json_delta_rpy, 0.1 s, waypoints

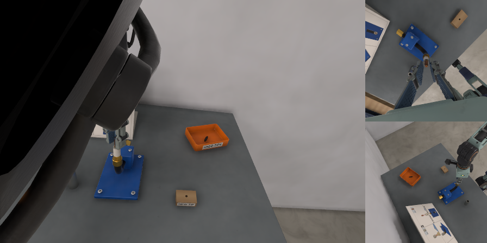R 567 -75 200, 0 -1 -100, -56 -83 0, 19. Camera 195 -194 544, 81 -7 -59, 2 -99 15

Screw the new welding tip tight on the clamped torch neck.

{"arm": {"position": {"x": -0.2, "y": 0.2, "z": 0.0}, "rotation": {"roll": -0.1, "pitch": 0.0, "yaw": 41.0}}}
